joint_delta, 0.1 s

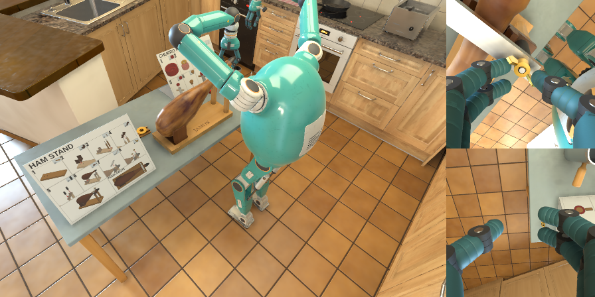R joints 126 75 -117 68 -58 89 101, 517 -420 1141, 3 2 -100, 2 100 2, 34, tips 0 -26 145, 12 25 147, -12 25 147. L joints 121 45 -76 111 -61 87 -55, 315 10 1121, -2 0 -100, -84 -55 1, 19, tips 0 19 146, 12 -17 147, -12 -17 146. Torso joints 483. Base. Camera -448 884 1788, 44 -50 -75, -72 -69 5

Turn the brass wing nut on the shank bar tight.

R498499500499501499499501t500499500i500500500m500500500 L459492546499473536240498t500499499i500502500m500500500 B500500500
